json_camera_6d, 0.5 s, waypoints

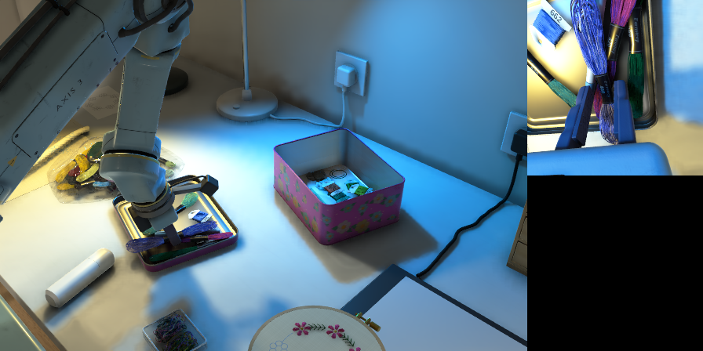R -155 104 991, 22 68 70, 47 56 -69, 25. Camera 684, -2 -82 -58
{"arm": {"position": [-0.155, 0.104, 0.991], "rotation": [0.858, -0.475, 0.195, 0.465, 0.559, -0.686], "gripper": 0.025}}

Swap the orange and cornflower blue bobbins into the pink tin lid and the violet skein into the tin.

{"arm": {"position": [-0.155, 0.104, 0.990], "rotation": [0.860, -0.469, 0.201, 0.465, 0.558, -0.687], "gripper": 0.008}}
